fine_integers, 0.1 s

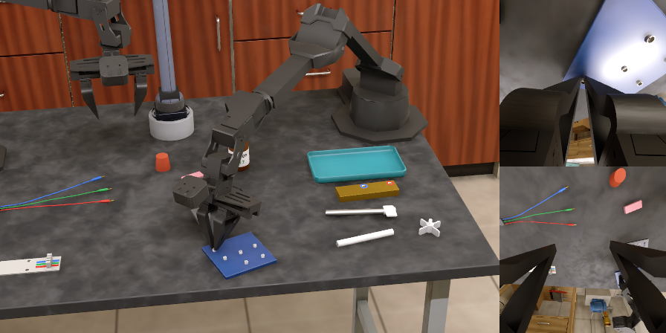R 269 -113 993, 1 -3 -100, -5 100 -3, 66. L 487 37 821, 18 -19 -97, 71 70 -1, 5. Camera 1692 -71 1690, -85 12 -51, 16 99 -3
26885,-11280,99318,-748,31349,-418,6600,48665,3730,82122,11219,26733,-1573,488

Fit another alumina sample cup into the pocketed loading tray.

26885,-11279,99316,-774,31354,-414,6600,48452,3856,82201,11273,26816,-1521,0
